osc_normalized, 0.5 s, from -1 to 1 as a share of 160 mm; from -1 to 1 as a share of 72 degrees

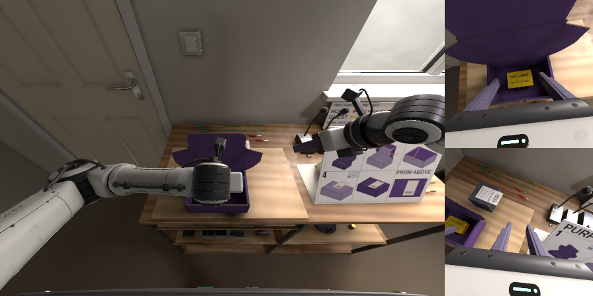R 483 -266 219, 55 15 -82, 26 -97 0, 40. L 407 19 126, 50 0 -86, 1 -100 0, 112. Base. Head 0 47. Camera 150 0 571, 68 0 -73, 0 -100 0

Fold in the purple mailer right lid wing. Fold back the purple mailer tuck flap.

[0.000, 0.000, 0.000, 0.000, 0.000, 0.000, 0.37, -0.007, 0.000, 0.028, 0.000, 0.000, 0.000, -0.75, -0.037, 0.000, 0.000, 0.000, 0.000]
